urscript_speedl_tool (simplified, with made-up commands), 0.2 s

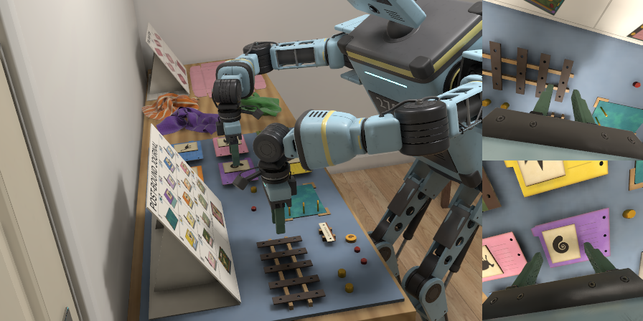R -86 701 1458, 0 100 -1, 13 -1 -99, 80. L 24 687 1044, 0 100 -1, -14 1 99, 36. Base. Camera 763, -4 44 90, 100 9 0

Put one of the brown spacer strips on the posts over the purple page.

right: speedl(in_tool([0.004, 0.000, 0.079, 0.05, 0.01, -0.01]), a=5)
right: rq_move(70)
left: speedl(in_tool([0.000, 0.000, 0.000, 0.00, 0.00, 0.00]), a=5)
left: rq_move(172)
set_base([0.000, 0.000, 0.00])
